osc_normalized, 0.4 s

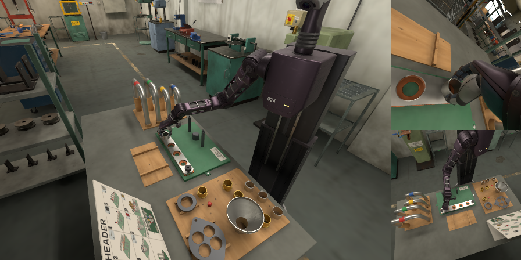R 349 -511 48, -3 -6 -100, 75 -66 1, 35, tips 12 14 104, 20 61 105, 5 62 106, -9 36 47, -18 35 43. Base. Camera 785 266 741, -53 -60 -60, -76 65 1

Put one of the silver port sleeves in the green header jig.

[-0.012, -0.015, -0.042, 0.053, -0.054, 0.002, 0.50, 0.000, 0.000, 0.000, 0.000, 0.000, 0.000, 0.000, 0.000, 0.000, 0.000, 0.000, 0.000, 0.000, 0.000, 0.000, 0.000, 0.000, 0.000]
